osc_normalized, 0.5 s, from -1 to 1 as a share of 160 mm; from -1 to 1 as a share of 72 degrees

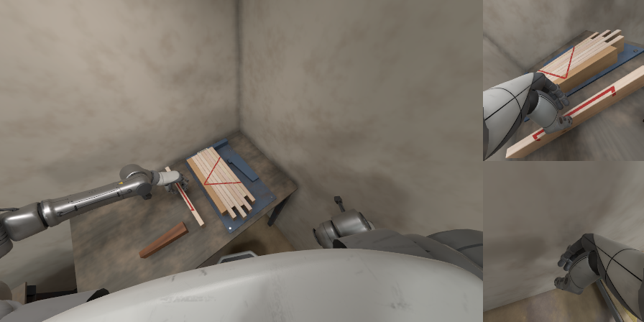R 195 -456 127, 10 -3 -99, -23 -97 1, 23, tips 15 31 134, 25 70 135, 7 70 135, -11 71 131. L 519 222 73, -8 -4 -100, -45 89 0, 22, tips 15 -31 134, 25 -70 135, 6 -70 135, -11 -71 131. Base. Head -10 54. Camera 124 -12 804, 57 -10 -81, -18 -98 0

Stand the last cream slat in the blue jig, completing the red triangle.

[0.000, 0.000, 0.000, 0.000, 0.000, 0.000, 0.55, 0.000, 0.000, 0.000, 0.000, 0.000, 0.000, 0.000, 0.000, 0.000, 0.000, 0.000, 0.000, -0.010, -0.006, -0.156, 0.000, 0.000, 0.000, 0.56, 0.000, 0.000, 0.000, 0.000, 0.000, 0.000, 0.000, 0.000, 0.000, 0.000, 0.000, 0.000, 0.000, 0.000, 0.000, 0.000, 0.000]
